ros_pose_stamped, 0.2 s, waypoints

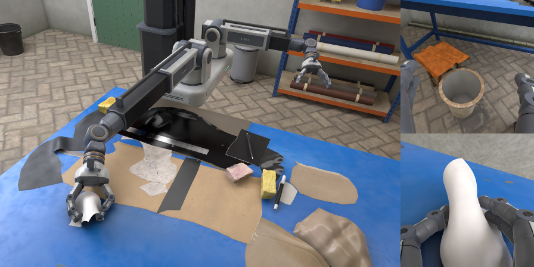R 128 -1060 15, 47 -83 -29, -84 -52 15, 37, tips 0 -27 144, 12 22 145, -12 31 146. L 615 -7 7, 26 -88 -39, -96 -27 -1, 126, tips 0 75 145, 12 -74 147, -12 -74 147. Camera 546 -1435 690, -25 75 -61, 93 36 6
right_pose: {position: {x: 0.1280, y: -1.0599, z: 0.0153}, orientation: {x: 0.724, y: -0.350, z: 0.487, w: 0.340}}
right_gripper: {position: 0.0365}
right_thumb: {thumb_x: 0.0000, thumb_y: -0.0271, thumb_z: 0.1437}
right_index: {index_x: 0.0115, index_y: 0.0216, index_z: 0.1451}
right_middle: {middle_x: -0.0115, middle_y: 0.0313, middle_z: 0.1463}
left_pose: {position: {x: 0.6154, y: -0.0071, z: 0.0074}, orientation: {x: 0.663, y: -0.505, z: 0.444, w: 0.329}}
left_gripper: {position: 0.1261}
left_thumb: {thumb_x: 0.0000, thumb_y: 0.0752, thumb_z: 0.1454}
left_index: {index_x: 0.0115, index_y: -0.0741, index_z: 0.1465}
left_middle: {middle_x: -0.0115, middle_y: -0.0741, middle_z: 0.1465}

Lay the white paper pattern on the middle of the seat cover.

right_pose: {position: {x: 0.1300, y: -1.0598, z: 0.0100}, orientation: {x: 0.729, y: -0.347, z: 0.484, w: 0.337}}
right_gripper: {position: 0.0260}
right_thumb: {thumb_x: 0.0000, thumb_y: -0.0235, thumb_z: 0.1439}
right_index: {index_x: 0.0115, index_y: 0.0187, index_z: 0.1450}
right_middle: {middle_x: -0.0115, middle_y: 0.0199, middle_z: 0.1454}
left_pose: {position: {x: 0.6154, y: -0.0077, z: 0.0073}, orientation: {x: 0.663, y: -0.505, z: 0.444, w: 0.329}}
